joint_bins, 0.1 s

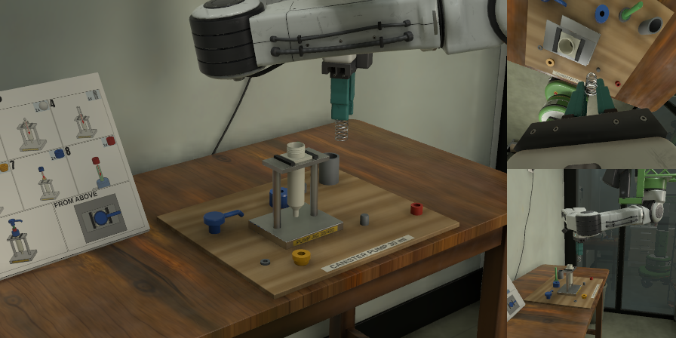R joints -54 81 87 116 -83 -96 82, 708 -25 227, 0 0 -100, 59 -81 0, 22. Torso joints 412. Base. Camera -343 849 663, 78 -51 -37, -55 -83 -1

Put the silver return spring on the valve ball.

122 129 127 122 127 129 141 39 128 128 128 128
